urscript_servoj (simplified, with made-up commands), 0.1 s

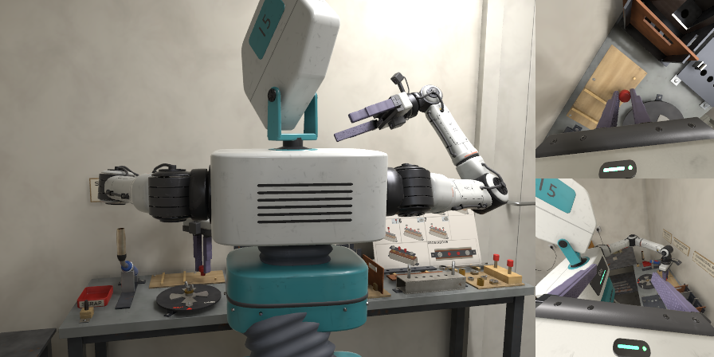R joints 70 62 -17 103 -30 90 -8, 311 -185 500, -13 94 -31, 93 1 -36, 128. L joints 87 38 -95 84 -92 82 7, 527 218 50, 0 0 -100, -63 -78 0, 25. Torso joints 361. Base. Camera -735 133 485, 99 -10 -11, -10 -99 0
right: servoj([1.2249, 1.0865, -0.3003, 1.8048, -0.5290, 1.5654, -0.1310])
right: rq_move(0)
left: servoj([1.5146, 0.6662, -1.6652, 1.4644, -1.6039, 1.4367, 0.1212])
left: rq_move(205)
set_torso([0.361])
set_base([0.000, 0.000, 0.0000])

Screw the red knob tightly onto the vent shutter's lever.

right: servoj([1.2256, 1.0865, -0.3002, 1.8059, -0.5290, 1.5649, -0.1300])
left: servoj([1.5603, 0.7225, -1.6396, 1.5740, -1.5824, 1.4939, 0.5092])
left: rq_move(253)
